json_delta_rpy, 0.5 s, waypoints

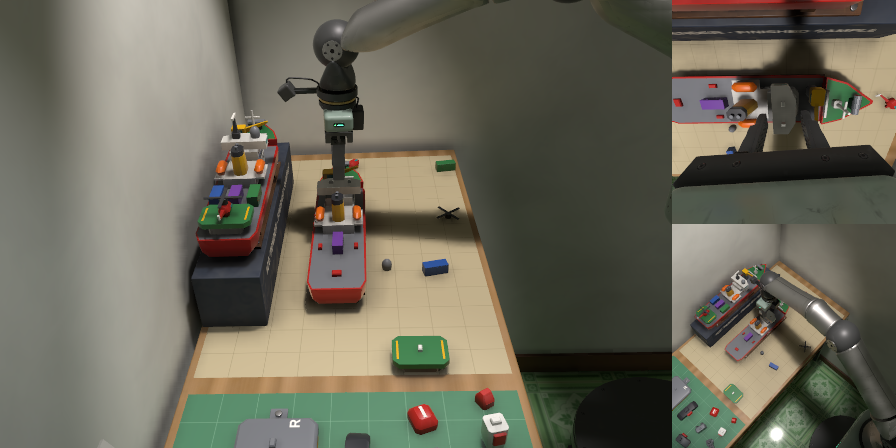R 716 -113 137, 4 0 -100, 8 -100 0, 44. Camera 660 850 649, 6 -83 -55, -100 -3 -6

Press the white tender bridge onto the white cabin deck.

{"arm": {"position": {"x": -1.6, "y": 1.1, "z": 7.5}, "rotation": {"roll": -0.7, "pitch": 1.5, "yaw": 33.1}}}
